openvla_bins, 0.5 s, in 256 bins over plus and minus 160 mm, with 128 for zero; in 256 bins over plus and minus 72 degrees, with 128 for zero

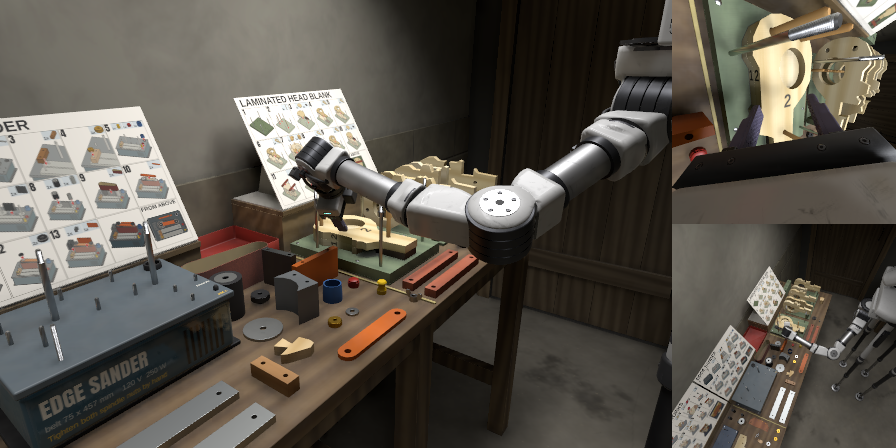R 22 -25 1052, 26 44 86, 22 -89 39, 62. Base. Camera 1248, -2 -94 -33

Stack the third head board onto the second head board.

152 86 148 119 126 143 70 128 128 128
